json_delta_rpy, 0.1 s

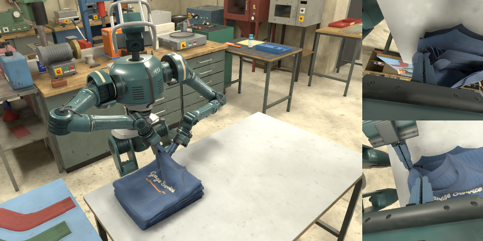R 317 -77 973, 1 47 -88, 100 0 1, 3. L 274 -7 889, 1 -70 -71, 100 1 0, 2. Base. Camera 1274 -654 1724, -71 52 -48, 61 79 -4

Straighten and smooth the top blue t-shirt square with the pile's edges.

{"right": {"grip": 0.00}, "left": {"position": {"x": 4.8, "y": 0.6, "z": 0.1}, "rotation": {"roll": 0.0, "pitch": 0.7, "yaw": 0.1}, "grip": 0.01}}
